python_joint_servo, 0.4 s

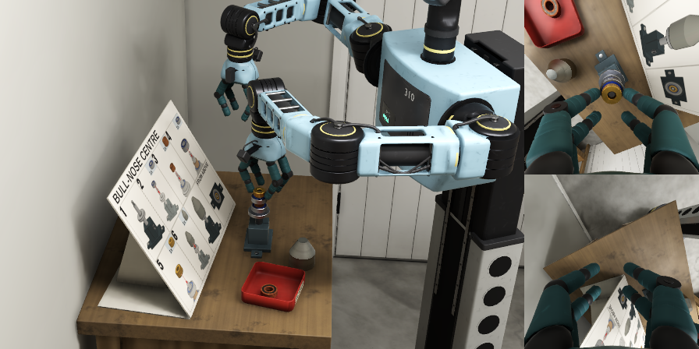R joints 73 97 -65 128 -84 95 81, 341 -375 201, 0 0 -100, -66 75 0, 31, tips 18 -23 131, 19 24 131, -19 24 131, -19 -24 131. L joints 91 -6 -95 85 -88 85 36, 364 -128 137, 0 0 -100, 58 -81 0, 29, tips 19 22 131, 19 -23 131, -19 -23 131, -19 22 131. Torso joints 752. Base. Camera 895 1344 1108, -29 -81 -52, -95 33 2
right.servo_j([1.271, 1.685, -1.136, 2.239, -1.460, 1.657, 1.420])
right.gripper.move(0.031)
right.move_thumb(0.018, -0.023, 0.131)
right.move_index(0.019, 0.024, 0.131)
right.move_middle(-0.019, 0.024, 0.131)
right.move_ring(-0.019, -0.024, 0.131)
left.servo_j([1.592, -0.113, -1.656, 1.478, -1.542, 1.485, 0.637])
left.gripper.move(0.029)
left.move_thumb(0.019, 0.022, 0.131)
left.move_index(0.019, -0.023, 0.131)
left.move_middle(-0.019, -0.023, 0.131)
left.move_ring(-0.019, 0.022, 0.131)
torso.move(0.752)
base.move(0.000, 0.000, 0.000)

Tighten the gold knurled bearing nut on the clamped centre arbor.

right.move_thumb(0.018, -0.024, 0.131)
left.servo_j([1.596, -0.150, -1.664, 1.376, -1.527, 1.477, 1.676])
left.move_index(0.019, -0.022, 0.131)
left.move_middle(-0.019, -0.022, 0.130)
